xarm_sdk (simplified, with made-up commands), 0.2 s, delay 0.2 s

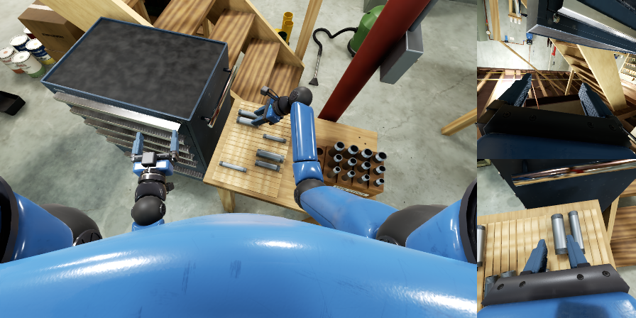R 593 -75 902, 21 59 -78, 96 -27 6, 39. L 398 244 1078, 99 9 -5, -9 100 0, 94. Base. Head 0 66. Camera 90 0 1601, 41 0 -91, 0 -100 0
right.set_servo_cartesian([593.5, -75.1, 901.5, 175.7, -38.3, 77.2])
right.set_gripper_position(357)
left.set_servo_cartesian([397.8, 244.4, 1077.9, 177.2, 87.0, -177.8])
left.set_gripper_position(850)
base.move(0.0, 0.0, 0.0)
head.move(0.1, 65.9)

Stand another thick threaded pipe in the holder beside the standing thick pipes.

right.set_servo_cartesian([604.8, -65.2, 893.4, 179.6, -44.8, 73.4])
left.set_servo_cartesian([397.4, 244.2, 1078.2, 177.0, 87.0, -178.0])
base.move(-0.1, 0.0, 0.0)
